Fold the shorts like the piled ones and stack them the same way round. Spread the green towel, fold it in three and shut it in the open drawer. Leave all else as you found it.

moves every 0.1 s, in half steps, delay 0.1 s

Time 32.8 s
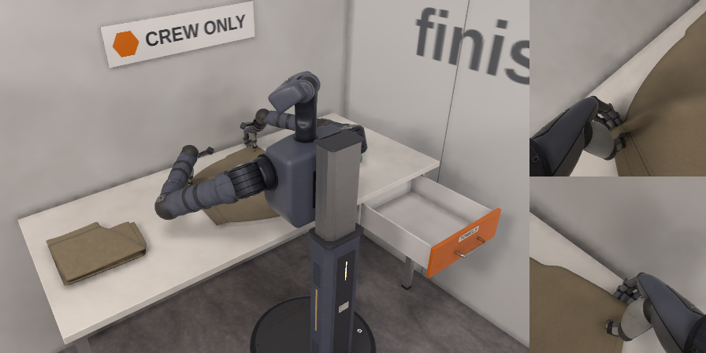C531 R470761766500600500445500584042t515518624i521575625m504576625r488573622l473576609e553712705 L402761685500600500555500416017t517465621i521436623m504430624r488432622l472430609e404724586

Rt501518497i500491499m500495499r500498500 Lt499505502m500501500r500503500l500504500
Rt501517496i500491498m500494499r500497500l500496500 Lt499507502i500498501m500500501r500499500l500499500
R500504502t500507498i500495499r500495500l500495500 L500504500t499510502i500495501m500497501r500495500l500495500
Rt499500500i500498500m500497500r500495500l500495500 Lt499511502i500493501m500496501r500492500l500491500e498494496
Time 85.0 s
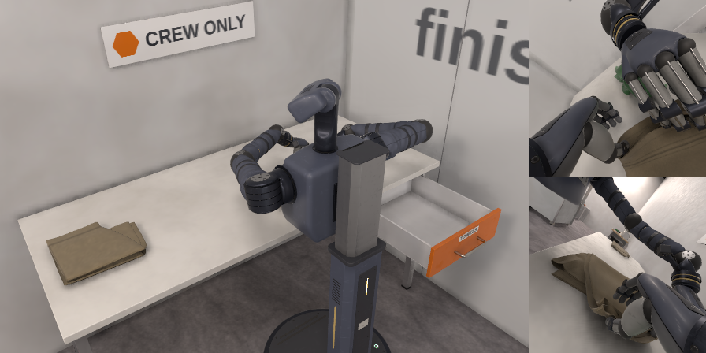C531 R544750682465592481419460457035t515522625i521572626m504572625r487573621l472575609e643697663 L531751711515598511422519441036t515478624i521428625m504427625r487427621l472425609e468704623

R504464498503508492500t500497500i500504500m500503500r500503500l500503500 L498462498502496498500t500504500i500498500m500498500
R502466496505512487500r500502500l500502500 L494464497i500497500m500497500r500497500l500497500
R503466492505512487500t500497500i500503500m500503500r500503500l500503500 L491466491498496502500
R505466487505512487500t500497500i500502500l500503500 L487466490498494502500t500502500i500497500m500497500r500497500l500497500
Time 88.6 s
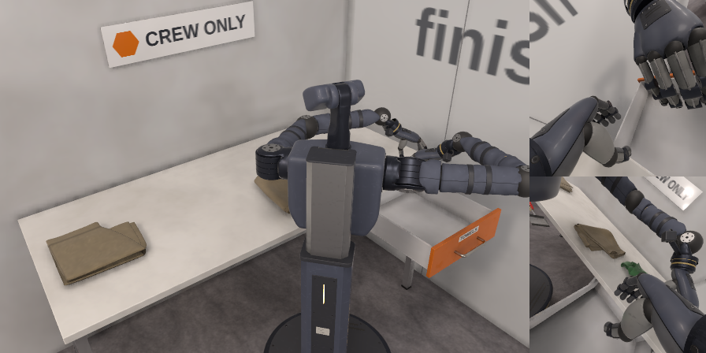C531 R638732631486598510420482558051t515514625i521580626m504580626r487581621l472583609e683684538 L644732669517598497403517517052t515487624i521420625m504420625r487420621l473417609e534691668

B500500417
B500500419
B500500421
B500500423
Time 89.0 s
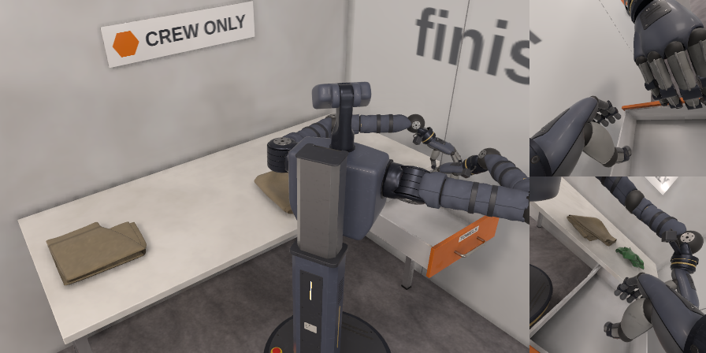C531 R652732606489598514437482576051t515514625i521580626m504580626r487581621l472583609e673684504 L668732640516598493410517541052t515487624i521420625m504420625r487420621l473417609e561691668

B500500426
B500500430
B500500434
B500500439
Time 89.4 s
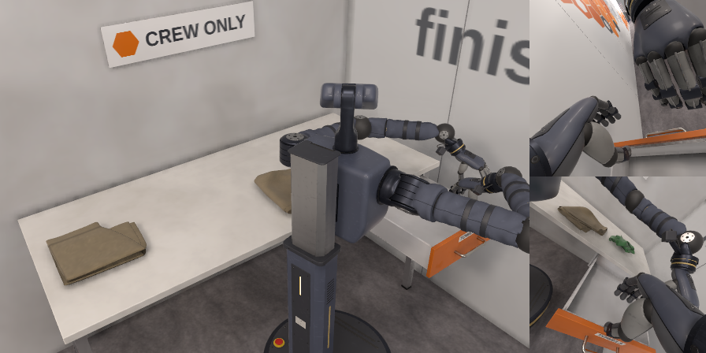C531 R660732581492598516456482588051t515514625i521580626m504580626r487581621l472583609e657684477 L683732610514598490422517560052t515487624i521420625m504420625r487420621l473417609e585691661

B500500443
B500500448
L498500502 B500500453
B500500458
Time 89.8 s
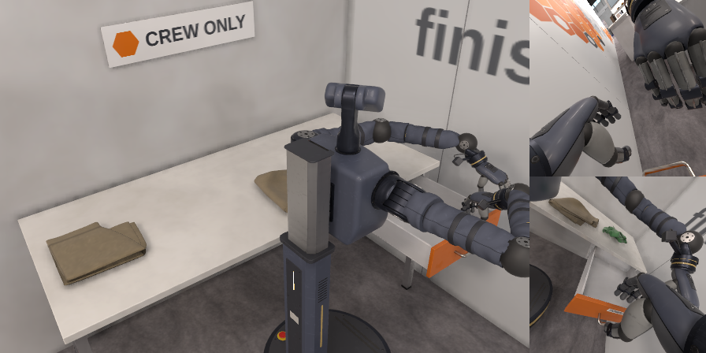C531 R661732560495598517472482594051t515514625i521580626m504580626r487581621l472583609e640684459 L689732585512598487434517573052t515487624i521420625m504420625r487420621l473417609e602691653

B500500464
R500500502 B500500470
B500500476
B500500482
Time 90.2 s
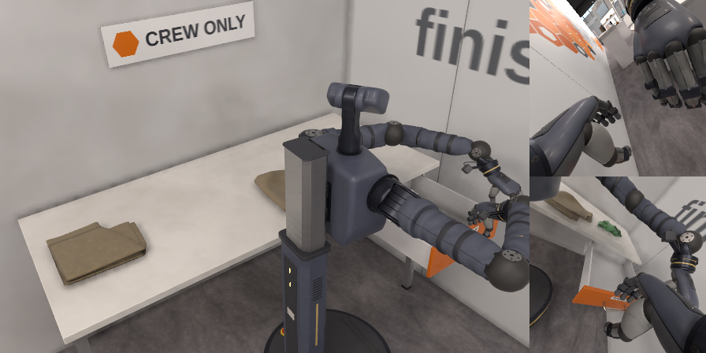C531 R660732547497598517483482597051t515514625i521580626m504580626r487581621l472583609e628684449 L691732569510598486442517580052t515487624i521420625m504420625r487420621l473417609e612691646

R498498504 L500498504 B500500489
B500500495
R500500502 B497500499
B490500500
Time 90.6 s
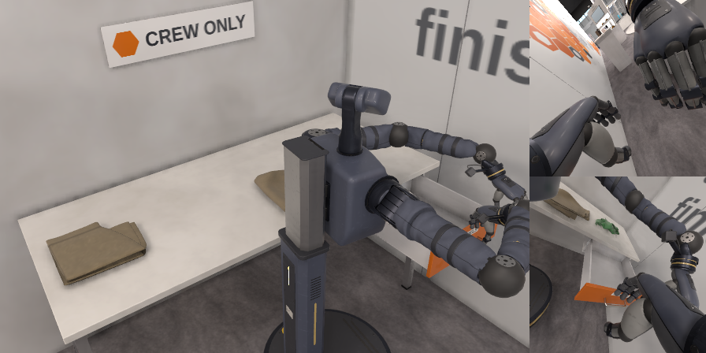C531 R659731543498598517487482598051t515514625i521580626m504580626r487581621l472583609e624685446 L691732564510598486445517582052t515487624i521420625m504420625r487420621l473417609e615691643

B481500501
B472500501
B464500500
L496498498 B457500500
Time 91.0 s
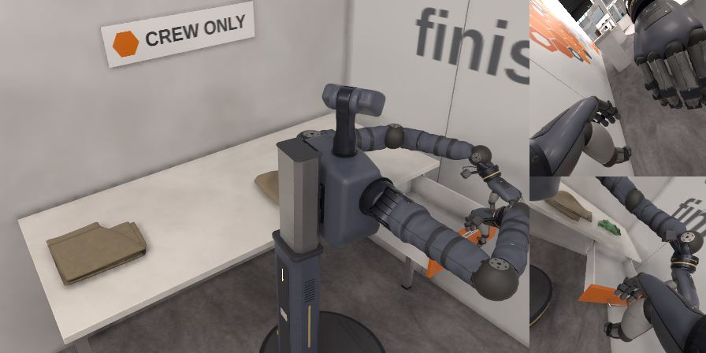C531 R653732540498598517487483598051t515514625i521580626m504580626r487581621l472583609e617685442 L685732561509598485445517582052t515487624i521420625m504420625r487420621l473417609e608691640

B451500500
B445500500
B440500500
B436500501
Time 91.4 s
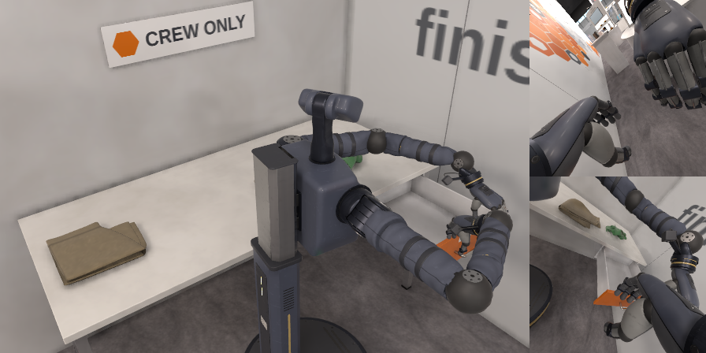C531 R634732530498598517487483598051t515514625i521580626m504580626r487581621l472583609e598685433 L666732551509598485445517582052t515487624i521420625m504420625r487420621l473417609e589691631

B433500501
B431500501
B431500500
B431500500
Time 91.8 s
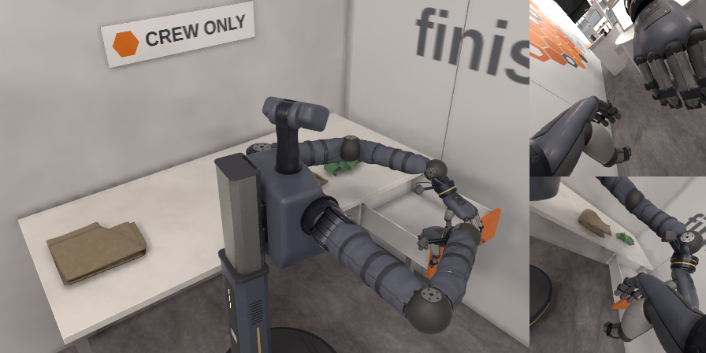C531 R608732518498598517487483598051t515514625i521580626m504580626r487581621l472583609e572685420 L639732538510598486445517582052t515487624i521420625m504420625r487420621l473417609e563691618

B432500500
B434500500
B438500500
B443500501
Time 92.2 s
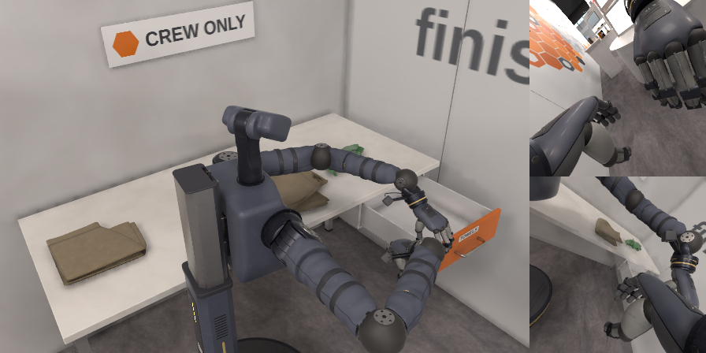C531 R581732504498598517487482598051t515514625i521580626m504580626r487581621l472583609e546685407 L612732525510598486445517582052t515487624i521420625m504420625r487420621l473417609e536691605

B449500501
B455500500
B462500500
B469500500
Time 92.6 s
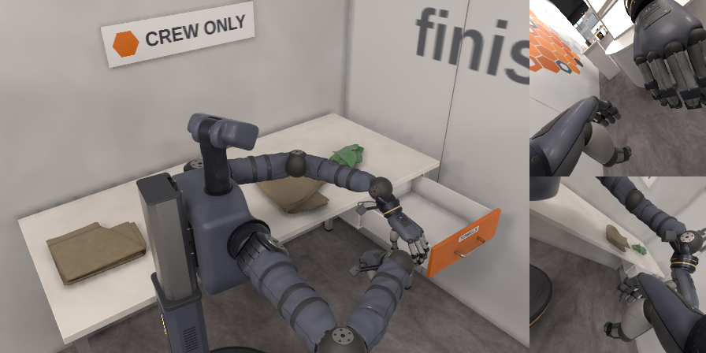C531 R560731494498598517486482598051t515514625i521580626m504580626r487581621l472583609e525685397 L592732515510598486445517582052t515487624i521420625m504420625r487420621l473417609e516691594

B477500500
B486500500
hold
B500500506
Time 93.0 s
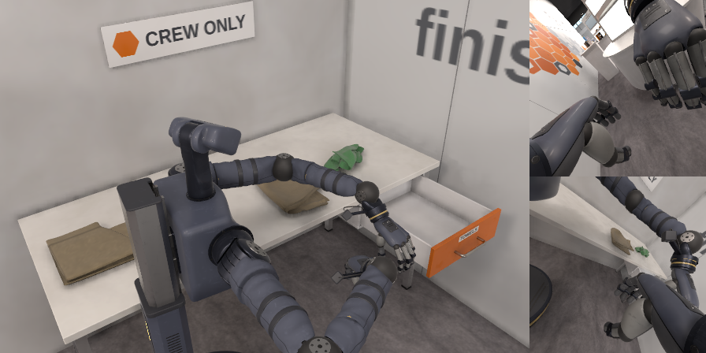C531 R550731489498598517486482597051t515514625i521580626m504580626r487581621l472583609e516685392 L582731510510598486445517582052t515487624i521420625m504420625r487420621l473417609e506691590

B502500517
B503500531
L497498504 B505500542
R498500504 B506500552
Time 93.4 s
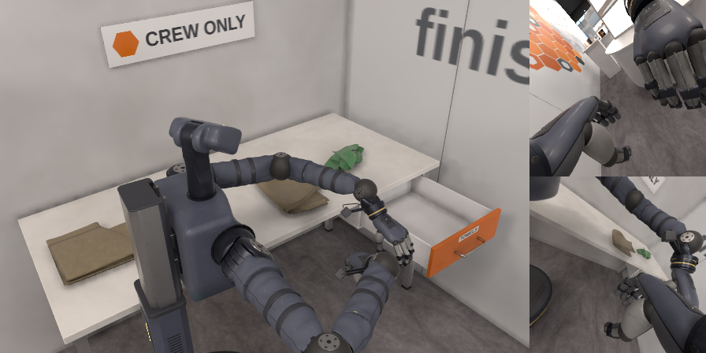C531 R552732495497598517482482597051t515514625i521580626m504580626r487581621l472583609e522685396 L583732517510599486441517579052t515487624i521420625m504420625r487420621l473417609e502691593

B506500561
R500500504 L500500502 B506500568
L498500502 B507500572
B508500575
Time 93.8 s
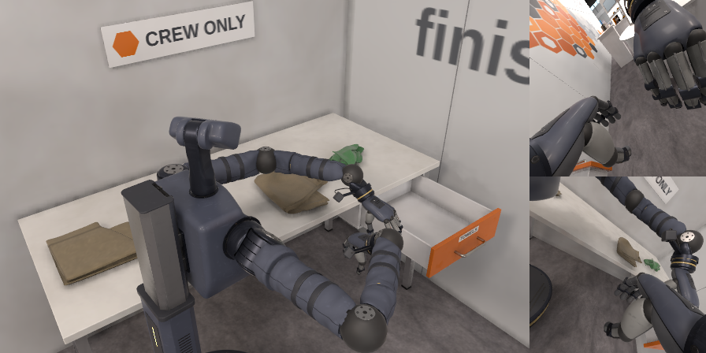C531 R555732518494598516465482592051t515514625i521580626m504580626r487581621l472583609e543685415 L581732545513598488428517567052t515487624i521420625m504420625r487420621l473417609e488691605

L500500502500498500500 B508501576
B507501575
B507500571
B507500566
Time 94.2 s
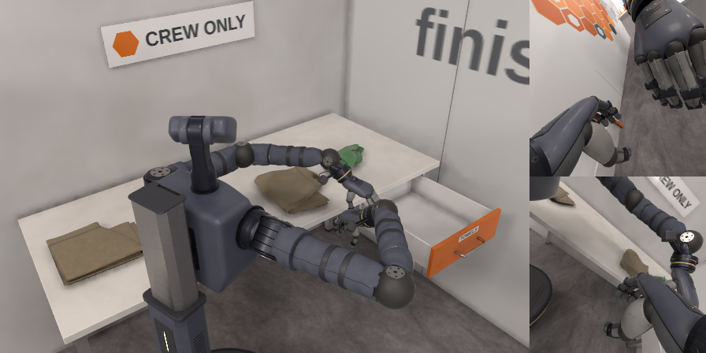C531 R552732547490598514445483581051t515514625i521580626m504580626r487581621l472583609e564685443 L571732580515598491414517548052t515487624i521420625m504420625r487420621l473417609e467691616

B506500559
L500500498 B505500550
B504500539
R500498496 B503500527
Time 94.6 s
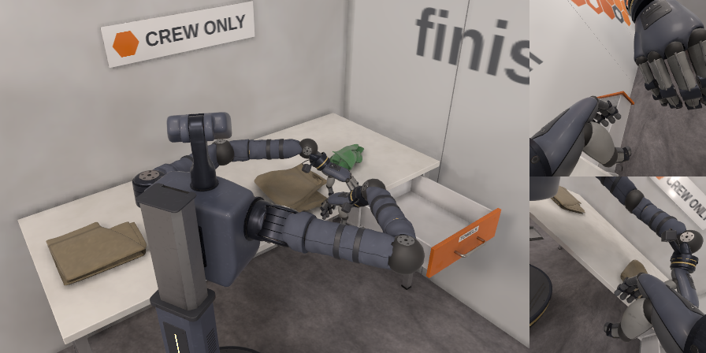C531 R545732568488598512431483570051t515514625i521580626m504580626r487581621l472583609e576685469 L558732604516598494407517532052t515487624i521420625m504420625r487420621l473417609e449691622

L502498496 B501500515
R502500496 L503500496500502500500
hold
hold
